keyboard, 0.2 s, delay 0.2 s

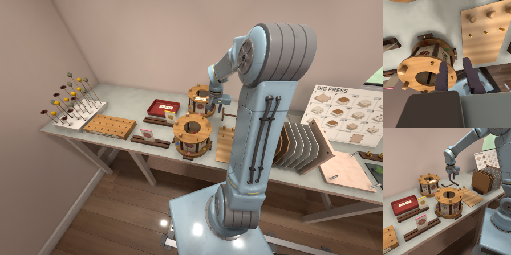R 111 460 532, 1 100 1, 98 0 -21, 28. Base. Head -18 49. Camera 1457, 0 75 66, 100 0 0

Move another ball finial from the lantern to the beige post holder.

> a45 f2 w1
